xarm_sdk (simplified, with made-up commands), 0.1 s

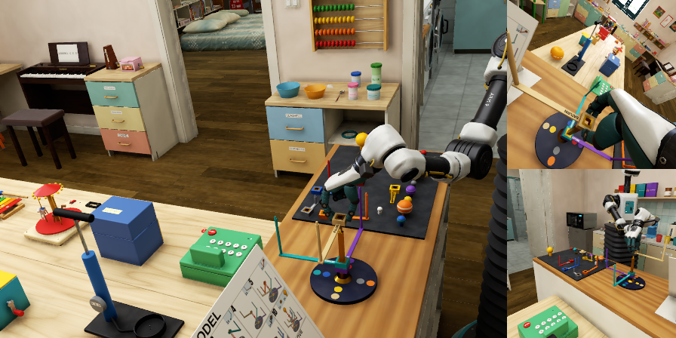R 617 -253 214, 8 4 -100, 49 -87 0, 26, tips 15 26 124, 24 67 125, 7 67 125, -10 43 56, -22 42 51. Base. Camera 1293 483 894, -46 -76 -46, -81 57 -13
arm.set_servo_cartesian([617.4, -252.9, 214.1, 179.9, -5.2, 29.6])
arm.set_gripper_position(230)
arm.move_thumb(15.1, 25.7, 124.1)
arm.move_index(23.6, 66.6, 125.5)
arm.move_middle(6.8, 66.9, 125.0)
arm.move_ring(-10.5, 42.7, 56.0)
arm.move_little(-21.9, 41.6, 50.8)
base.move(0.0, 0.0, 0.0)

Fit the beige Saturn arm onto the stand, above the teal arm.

arm.set_servo_cartesian([615.7, -253.5, 211.2, 179.9, -5.8, 29.6])
arm.set_gripper_position(100)
arm.move_thumb(18.1, 54.9, 113.2)
arm.move_index(21.5, 49.1, 119.9)
arm.move_middle(5.7, 52.6, 119.0)
arm.move_ring(-10.7, 43.0, 56.0)
arm.move_little(-21.5, 41.6, 50.7)
